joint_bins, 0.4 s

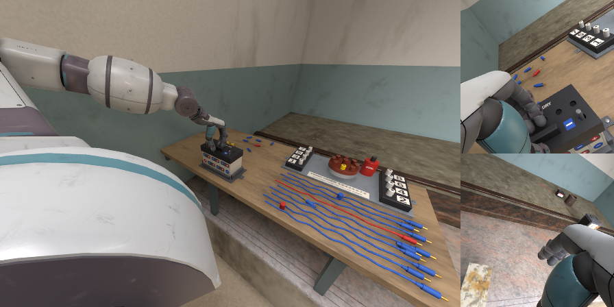R joints 115 39 -44 99 57 -106 42, 805 -215 359, 0 0 -100, 100 -1 0, 119, tips 21 -14 152, 30 130 154, 6 130 155. L joints 90 135 -74 125 84 -35 35, 357 717 149, 4 -1 -100, -86 -51 -3, 26, tips 21 -33 153, 34 -80 155, 9 -80 154. Torso joints 344. Base. Head 70 31. Camera 193 85 497, 29 80 -52, 94 -34 0

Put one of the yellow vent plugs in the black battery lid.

128 128 128 128 128 128 128 255 128 128 128 128 128 128 128 128 128 128 130 132 128 134 126 124 53 128 127 129 128 128 128 128 128 128 128 128 128 128 128 128
